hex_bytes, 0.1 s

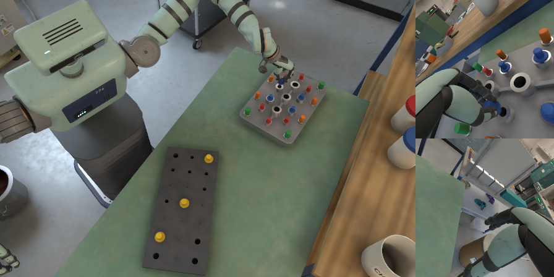R -374 573 115, 0 100 0, 51 0 -86, 81, tips 13 -10 103, 18 89 104, 3 90 105. L 282 819 741, 4 100 -1, -100 4 -5, 4, tips 13 -30 104, 20 -46 106, 5 -47 105. Base. Camera 908, 1 86 51, 100 -1 0

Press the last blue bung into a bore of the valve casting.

8008008008008008000008008008008008008008008008007F9804831800800800FFF800800800800800800800800800800800800
